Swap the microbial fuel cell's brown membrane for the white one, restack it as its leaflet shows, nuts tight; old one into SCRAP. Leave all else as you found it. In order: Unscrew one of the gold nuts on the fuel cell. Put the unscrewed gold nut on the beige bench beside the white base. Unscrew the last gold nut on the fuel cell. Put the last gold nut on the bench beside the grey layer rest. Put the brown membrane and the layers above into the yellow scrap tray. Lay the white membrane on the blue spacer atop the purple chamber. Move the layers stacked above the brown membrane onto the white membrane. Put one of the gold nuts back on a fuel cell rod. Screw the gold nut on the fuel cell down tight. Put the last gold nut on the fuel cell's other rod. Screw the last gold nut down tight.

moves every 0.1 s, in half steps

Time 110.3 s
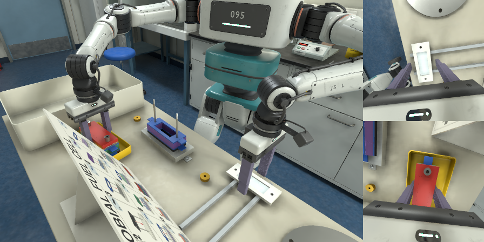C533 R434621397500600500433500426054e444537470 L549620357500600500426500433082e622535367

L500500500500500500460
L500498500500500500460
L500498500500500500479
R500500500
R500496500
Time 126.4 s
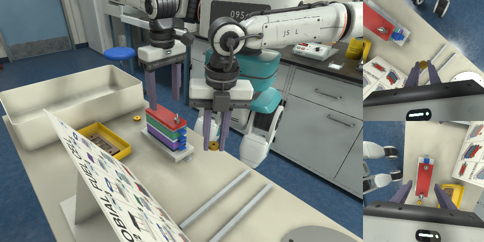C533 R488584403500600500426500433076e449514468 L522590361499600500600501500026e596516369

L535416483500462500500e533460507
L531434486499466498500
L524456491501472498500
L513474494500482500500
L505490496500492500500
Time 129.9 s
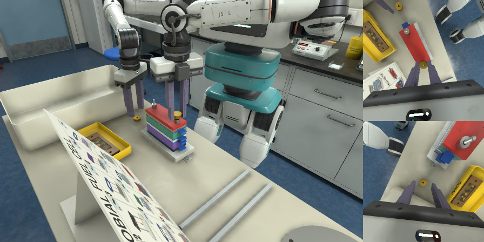C533 R458613436500600500458500409054e433529505 L497590392500600500595500532026e571513380

L501500502500604500500
L501500502500604500500
L501500502500604500500e499512496
L501500502500604500500
L501500502500604500500
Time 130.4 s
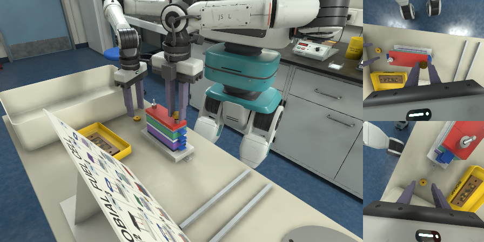C533 R458613436500600500458500409054e433529505 L497590392499600500578500437026e571516379

L501500502499604498500e498510499
L501500502499604498500
L501500502500604500500
L502500501500604500500e499508498
L502500499499604498500
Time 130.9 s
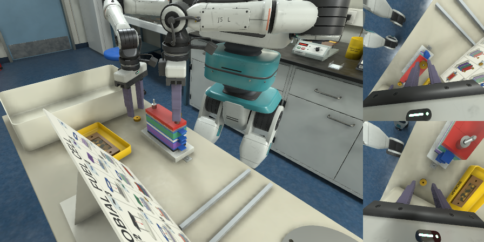C533 R458613436500600500458500409054e433529505 L497590392500600500489500401026e571520378

L502500499500606500500
L502500499500604500500e499508498
L502500499500604500500
L500500500500604500500
L500500500500604500500e498502501
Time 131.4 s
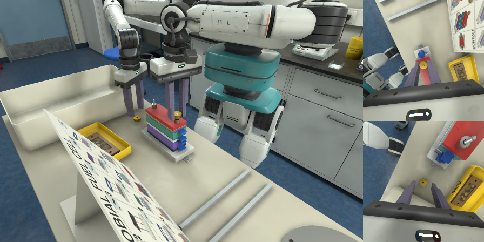C533 R458613436500600500458500409054e433529505 L497590392500600500410500457026e571523377

L500500500500604500500
L500500500498604501500
L499500498500604500500
L499500498500604500500e500502500
L499500498500604500500
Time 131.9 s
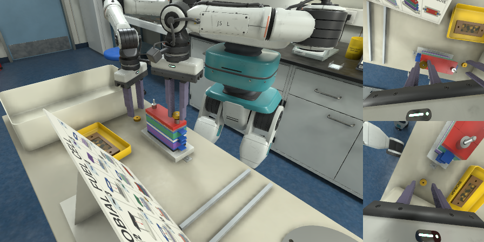C533 R458613436500600500458500409054e433529505 L497590392500600500410500544026e571524377

L499500498500604500500
L499500498500604500500
L500498500500604500500e502500499
L498498501501598502500
L498498501501560502500
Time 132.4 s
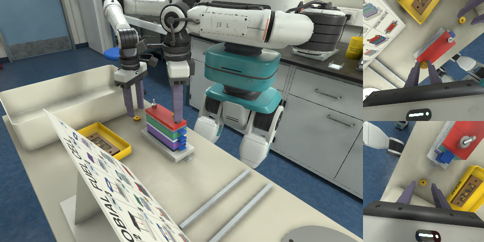C533 R458613436500600500458500409054e433529505 L497590392500600500493500600026e571526377

L498498501500520500500
hold
hold
L498500501501498502511
L498500501501490502500
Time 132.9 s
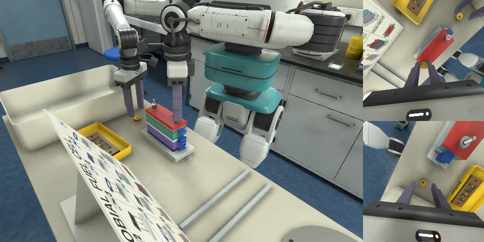C533 R458613436500600500458500409054e433529505 L497590392500600500495500600026e571526377

L498500501500452500500
L498500501500412500500e501490502
L500500500500396500500
L502498499500394500500
L500500500500394500500
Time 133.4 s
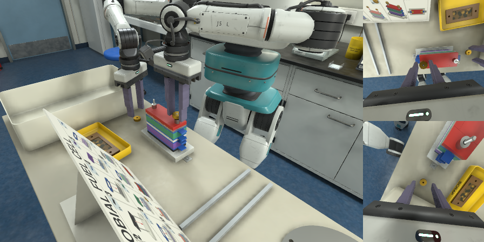C533 R458613436500600500458500409054e433529505 L497590392500600500421500562037e571525377

L500500500500394500500e500494500
L500500500500394500500
L500500500500394500500e501486502
L502502499500394500500
L500500500500394500500
